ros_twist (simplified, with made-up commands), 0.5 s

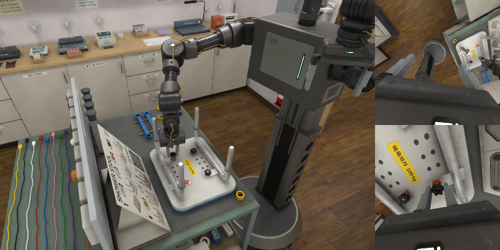R 555 -171 80, 0 0 -100, 95 -32 0, 30. L 302 281 557, 0 0 -100, 64 -76 0, 110. Base. Camera 937 553 876, -43 -67 -61, -84 54 -1

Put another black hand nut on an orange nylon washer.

right_twist: {linear: {x: 0.001, y: 0.001, z: -0.023}, angular: {x: 0.00, y: 0.00, z: 0.00}}
right_gripper: {position: 0.000}
left_twist: {linear: {x: 0.000, y: 0.000, z: 0.000}, angular: {x: 0.00, y: 0.00, z: 0.00}}
left_gripper: {position: 0.110}
cmd_vel: {linear: {x: 0.000, y: 0.000}, angular: {z: 0.000}}
